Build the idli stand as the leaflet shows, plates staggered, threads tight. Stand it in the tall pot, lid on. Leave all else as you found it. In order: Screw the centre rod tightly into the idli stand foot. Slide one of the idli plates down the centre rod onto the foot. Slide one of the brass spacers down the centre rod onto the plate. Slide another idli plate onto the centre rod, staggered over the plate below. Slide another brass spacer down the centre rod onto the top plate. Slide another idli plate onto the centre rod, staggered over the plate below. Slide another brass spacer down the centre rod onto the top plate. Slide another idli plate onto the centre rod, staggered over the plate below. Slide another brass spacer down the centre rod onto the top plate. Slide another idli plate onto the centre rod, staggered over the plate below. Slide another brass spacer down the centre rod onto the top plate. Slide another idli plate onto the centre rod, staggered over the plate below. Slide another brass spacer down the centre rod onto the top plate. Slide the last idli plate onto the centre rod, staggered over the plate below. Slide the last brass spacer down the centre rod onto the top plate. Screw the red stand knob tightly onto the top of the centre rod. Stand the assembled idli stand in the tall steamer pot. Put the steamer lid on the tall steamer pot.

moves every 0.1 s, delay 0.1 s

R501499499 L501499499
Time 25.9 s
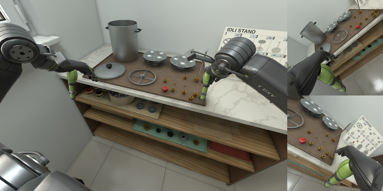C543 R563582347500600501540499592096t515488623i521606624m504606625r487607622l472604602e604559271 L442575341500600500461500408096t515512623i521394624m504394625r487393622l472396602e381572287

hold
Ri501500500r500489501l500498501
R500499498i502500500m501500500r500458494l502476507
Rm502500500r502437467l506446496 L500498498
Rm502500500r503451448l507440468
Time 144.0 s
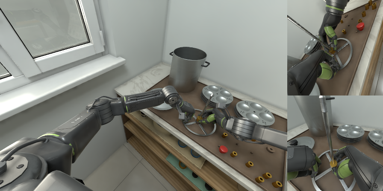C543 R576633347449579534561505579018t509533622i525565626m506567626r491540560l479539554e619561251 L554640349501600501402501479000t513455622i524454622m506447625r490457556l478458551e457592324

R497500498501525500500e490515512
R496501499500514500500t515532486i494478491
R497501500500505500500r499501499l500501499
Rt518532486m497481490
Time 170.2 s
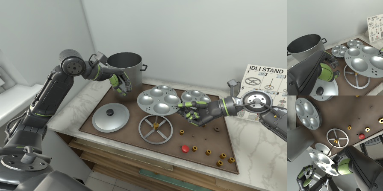C543 R534588328403495523497600508000t514542624i520553625m507551625r490543556l478542551e619575248 L480586348546587482463500407012t515467624i524440625m506440625r490460566l478461559e401595301

R502499498
R503500498
R502500499
R501500500
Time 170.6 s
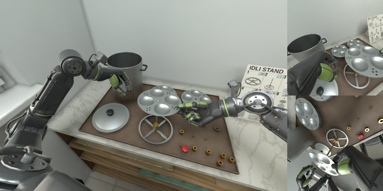C543 R535588327403496523497600507000t514542624i520553625m507551625r490543556l478542551e619575248 L480586348547587482463500407012t515467624i524440625m506440625r490460566l478461559e401595301

R500502499
R499504498
hold
R500500498
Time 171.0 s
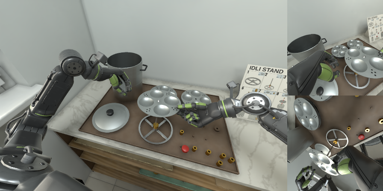C543 R535590327403496523497600507000t514542624i520553625m507552625r490543556l478542551e619576248 L480586348546587482463500407012t515467624i524440625m506440625r490460566l478461559e401595301

hold
hold
R501507499500500499500
R501517499500500498500t497534480m497484491
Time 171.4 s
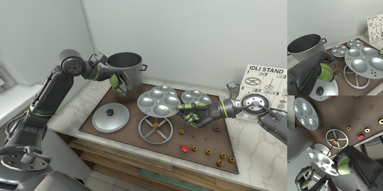C543 R535590327403496523497600508000t514542624i520553625m507551625r490543556l478542551e619576248 L480586348546587482463500407012t515467624i524440625m506440625r490460566l478461559e401595301

R500529498499500497500
R500538498499500495500
R501542498499500494500i500483492m497483489
R501542498499500494500
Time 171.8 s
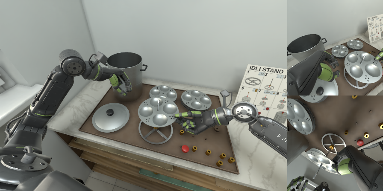C543 R535605327403502523504600506000t513542623i520553625m507552625r490543556l478542551e618580247 L480586348546587482463500407012t515467624i524440625m506440625r490460566l478461559e401595301

R500541498498500490500
R500537498497500486500i501482491m498483490
R500528498496500483500e494489517
R500521498495500481500
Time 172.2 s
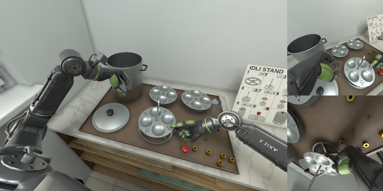C543 R534624327405520522521598502000t512542623i520553625m506553625r490543556l478542551e615583250 L480586348546587482463500407012t515467624i524440625m506440625r490460566l478461559e401595301

R500514499496500481500i499486494m498482489
R500510499496500482500t502534481i499488495m498480488
R500506499497500486500t506532482i499491496m498479487
R501504498498500491500t506524488i499494497m498483490
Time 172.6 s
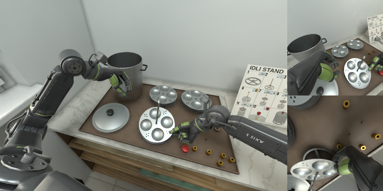C543 R534631327414546520546589496000t505545622i523550624m507554626r490543556l478542551e612577258 L480586348547587482463500407012t515467624i524440625m506440625r490460566l478461559e401595301

R501501498499500495500t502508497i499498499m500494497
Rt501498501i500501500m500501500
Rt501496500i500503500m500503499
Rt501495500i500505500m500504499
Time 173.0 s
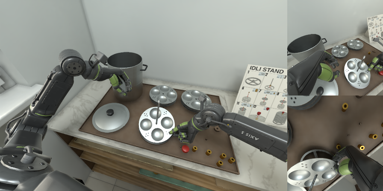C543 R534632327417552520552585495000t505542622i524551624m507556627r490543556l478542551e610575261 L480586348546587482463500407012t515467624i524440625m506440625r490460566l478461559e401595301

Rt505491502i499509501m500507499r500498504l500498504 L500499499
R500499499t509490503i500509501m500504500r500499503l500499503
Rt509493502r500498506l501498505
Rt504498501i500501501r500499504l500500503
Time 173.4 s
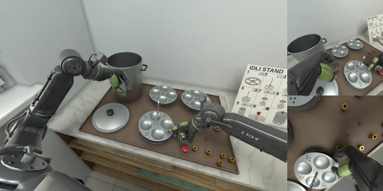C543 R534632327417552520552585495014t512532624i523561625m507562626r490542559l478541554e610575261 L480586348547587482463500407012t515467624i524440625m506440625r490460566l478461559e401595301

Rt501501500i500499500l500500503
Rr500500502l500500502
Rr500500502
Rr500500502l501500501
R502499498r500500502l501500501
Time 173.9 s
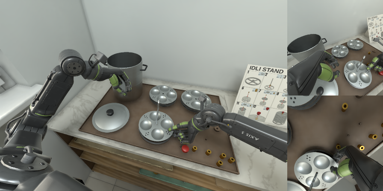C543 R534632327417552520552585495014t515532624i524561625m507562626r490540564l478540558e610575261 L480586348547587482463500407012t515467624i524440625m506440625r490460566l478461559e401595301

R509498497r500500502
R516496495l500499501
R520491494
R521487493499501500500t500494500i500506500m499505499
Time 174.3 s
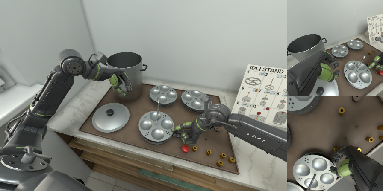C543 R539631326417552520552585495014t515532624i524561625m507562626r490540566l479539559e612574259 L480586348547587482463500407012t515467624i524440625m506440625r490460566l478461559e401595301

R519488491495508501500
R517490489490517502500i500504500m500504500
R515493487485526502500
R514495486482532503500
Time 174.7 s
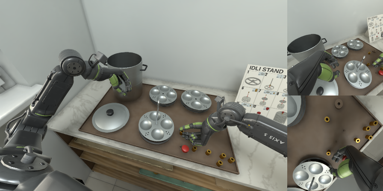C543 R547626323420553529547585476025t515527624i524567625m506567625r490540566l478539559e617571254 L480586348547587482463500407012t515467624i524440625m506440625r490460566l478461559e401595301

R513497485480534503500
R513497485479534503500
R512497485479534502500e504492496
R512497485479534502500
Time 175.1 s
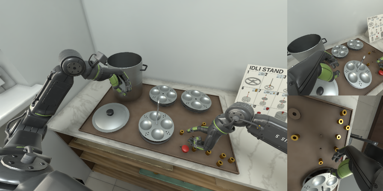C543 R554626318438562549519572434025t515527624i524567625m507567625r490540566l478539559e619570250 L480586348546587482463500407012t515467624i524440625m506440625r490460566l478461559e401595301

R512496486479535501500
R513496487479535501500
R514496487478534500500
R513496487478533500500
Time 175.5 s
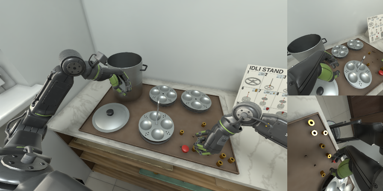C543 R560625312465578553476547415025t515527624i524567625m507567625r490540566l479539559e621567248 L480586348547587482463500407012t515467624i524440625m506440625r490460566l478461559e401595301

R513497488478533500500
R514497488478534499500
R514497488477533499500
R514497489476533499500
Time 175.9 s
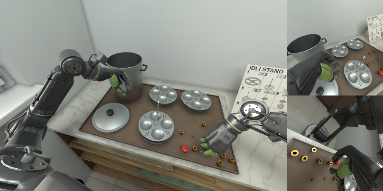C543 R567624306489593535434519427025t515527624i524567625m507567625r490540566l479539559e622565246 L480586348546587482463500407012t515467624i524440625m506440625r490460566l478461559e401595301

R514497490476533499500
R514497490476532498500
R515498490475531498500e501496499
R515498491475531498500e501497499
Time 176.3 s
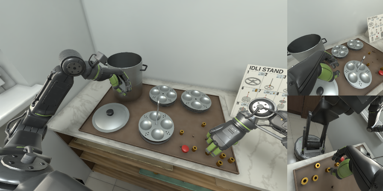C543 R574624301499600501406499465025t515527624i524567625m507567625r490540566l479539559e623564245 L480586348546587482463500407012t515467624i524440625m506440625r490460566l478461559e401595301

R515499491476529498500e502497496
R514500491478526498500e502499496
R512502493481522499500
R509505494485518499500
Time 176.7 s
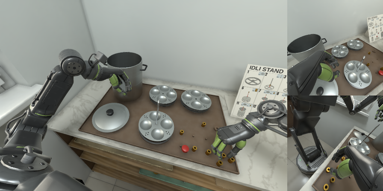C543 R580623296494594467400497508025t515527624i524567625m507567625r490540566l479539559e624563244 L480586348546587482463500407012t515467624i524440625m506440625r490460566l478461559e401594301

R507508495489513499500
R504510496493508499500
R502511497497504499500
R500511498
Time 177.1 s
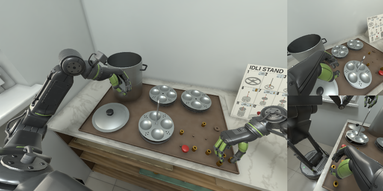C543 R582627294488588454403500526025t515527624i524567625m507567625r490540566l479539559e624565243 L480586348546587482463500407012t515467624i524440625m506440625r490460566l478461559e401594301

R500507499
hold
hold
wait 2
R498504501
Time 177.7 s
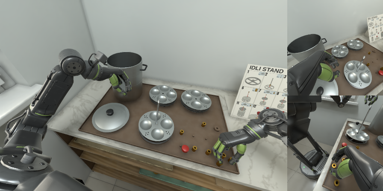C543 R582630294488588454403500526025t515527624i524567625m507567625r490540566l479539559e623566243 L480586348546587482463500407012t515467624i524440625m506440625r490460566l478461559e401594301

R497510503
R497512502
R499512501t500506500i500496500m500495500
R499510500
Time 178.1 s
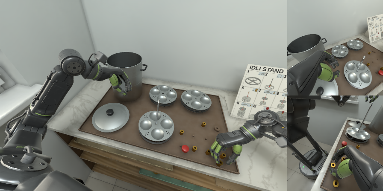C543 R581634295488588454403500526025t515527624i524566625m507567625r490540566l479539559e622568245 L480586348546587482463500407012t515467624i524440625m506440625r490460566l478461559e401594301

R499507499t500506500i500496500m500494500
R500504499t500505500i500496500m500494500
Rt500505500i500496500m500494500
Rt500501499i500499500m500499499
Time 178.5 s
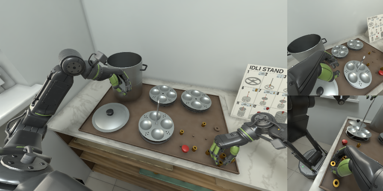C543 R581637295488588454403500526013t515533625i524562625m507560626r490540566l479539559e621570246 L480586348546587482463500407012t515467624i524440625m506440625r490460566l478461559e401594301

Rt501506498i499498499m499498498r500500499
Rt501510496i499496498m499497497r500500497l501500497
Rt501512496i499495498m500496498
Rt501510497r500500497
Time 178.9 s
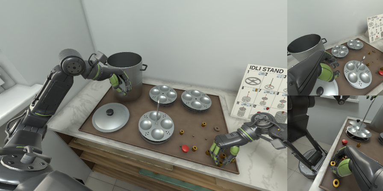C543 R581638295488588454403500526010t515535624i523562625m506558624r490540564l479539558e621570246 L480586348546587482463500407012t515467624i524440625m506440625r490460566l478461559e401594301

Ri499494498r500500497l501500497
R500497499r500500497
R500490499r500500497l500500498
R499482499501498500500r500500497l500500498
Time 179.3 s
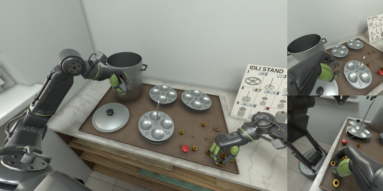C543 R581637295488588454403500526010t515535624i523561625m507558624r491540560l479539554e621570246 L480586348546587482463500407012t515467624i524440625m506440625r490460566l478461559e401594301

R495480501507492500500
R491480504513485500500
R487482506519477500500r499501498l500501499
R483483507524472500500
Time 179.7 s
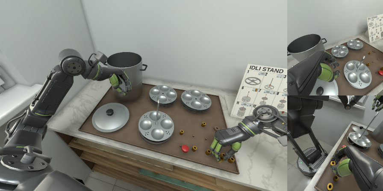C543 R579629297495594466400498510010t515535624i523561625m507558624r491540558l479539553e622566245 L480586348546587482463500407012t515467624i524440625m506440625r490460566l478461559e401594301

R482484508526470500500
R484484508526469499500r500502499l500501499
R484485508525469499500
R484485508524469499500
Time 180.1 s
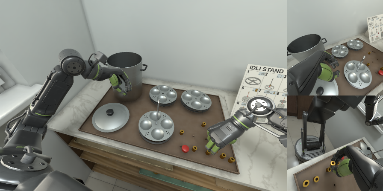C543 R572622303504600505407505463010t515535624i523561625m507558624r490542556l478541551e622562247 L480586348546587482463500407012t515467624i524440625m506440625r490460566l478461559e401594301

R485486508524468499500
R486486508523468499500e499492503
R486486509522468498500
R486486509522467497500
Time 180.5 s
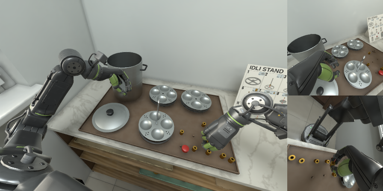C543 R564616308495591540435527429010t515535624i523561625m507558624r490542556l478541551e622560248 L480586348546587482463500407012t515467624i524440625m506440625r490460566l478461559e401594301

R486487509521466496500
R486486511520466495500
R487486511520466494500
R487486511520466494500
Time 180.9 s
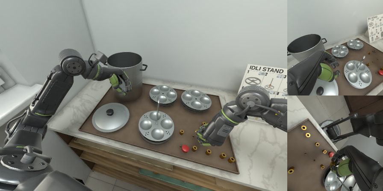C543 R557609314474576559479555420010t515535624i523561625m507558624r490542556l478541551e620557251 L480586348546587482463500407012t515467624i524440625m506440625r490460566l478461559e401594301

R486486512519465494500
R487486512518465493500e495493508
R487486512518466492500e495492508
R486486513519466491500e495495508
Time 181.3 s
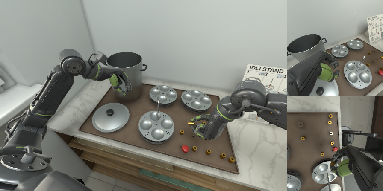C543 R550603320449563559525576440010t515535624i523561625m507558624r490542556l478541551e618555254 L480586348546587482463500407012t515467624i524440625m506440625r490460566l478461559e401595301

R486486514518465491500e495496508
R486485514518465490500e494493508
R486484514517466490500
R486484513517466489500
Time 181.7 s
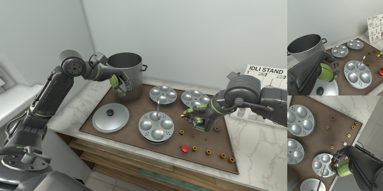C543 R543597326431558543558580485010t515535624i523561625m507558624r490542556l478541551e616552257 L480586348546587482463500407012t515467624i524440625m506440625r490460566l478461559e401594301

R485483514517466488500
R485484514517466487500
R485484514517466486500i499493498m499497499l500501500
R484484513516467485500
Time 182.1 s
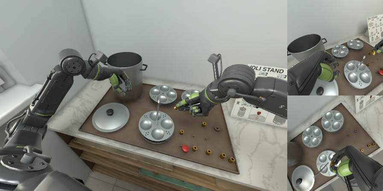C543 R536590332426564520566565538010t515535624i523561625m507558624r490542556l478541551e612550262 L480586348546587482463500407012t515467624i524440625m506440625r490460566l478461559e401594301

R484483513516467484500
R484483513517468483500e486486512
R484484511517469483500
R484485510516470483500
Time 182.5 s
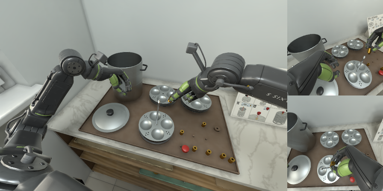C543 R529584338439579504549534580009t514535624i524561625m506558625r490542556l478542551e607545267 L480586348546587482463500407012t515467624i524440625m506440625r490460566l478461559e401595301

R485487509514473485500
R487488508512476487500
R491490506510481489500
R493491504508485492500
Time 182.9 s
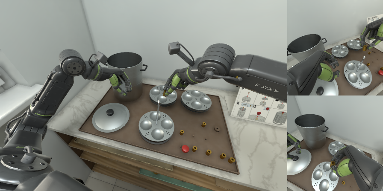C543 R523579342458591500518509598009t514535624i524561625m506558625r490542556l478542551e601541271 L480586348546587482463500407012t515467624i524440625m506440625r490460566l478461559e401595301

R495494502506490495500
R496496500504493497500
Rm501498500
R500498499
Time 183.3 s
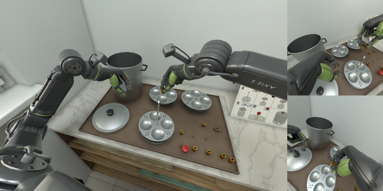C543 R521578344465594501504500600009t514535624i524561625m506558625r490542556l478542551e599540272 L480586348546587482463500407012t515467624i524440625m506440625r490460566l478461559e401595301

R501498499500500500500
hold
R501499498
B500499500
B501490500
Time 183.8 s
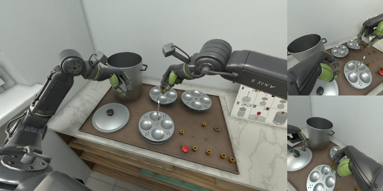C543 R521577344465594501504500600009t514535624i524561625m507558625r490542556l478542551e599540272 L480586348547587482463500407012t515467624i524440625m506440625r490460566l478461559e401595301

B503477501
B504466502
B504466501
B503476501
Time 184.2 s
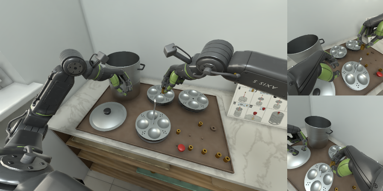C543 R523578343466594501504500600009t514535624i524561625m507558625r490542556l478542551e603540271 L482586348547586481463500407012t515467624i524440625m506440625r490460566l478461559e404594301

hold
L488502502499500499500
hold
L496500500
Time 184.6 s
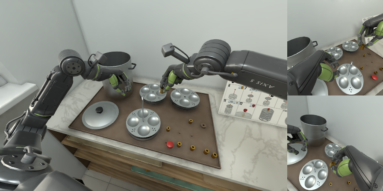C543 R520578344465594501504500600009t514536624i524561625m507558625r490542556l478542551e596540273 L478586348546587481463500407012t515467624i524440625m506440625r490460566l478461559e398595301

hold
hold
Rt502509498i499492498m499497499
hold
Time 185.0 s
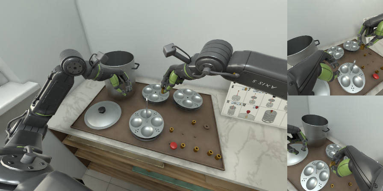C543 R522578344465594501504500600009t514536624i524561625m507558625r490542556l478542551e600540272 L481586348546587481463500407012t515467624i524440625m506440625r490460566l478461559e402594301

hold
hold
R492500498t503510497i498492497 L491499502
R485502496 L482498505
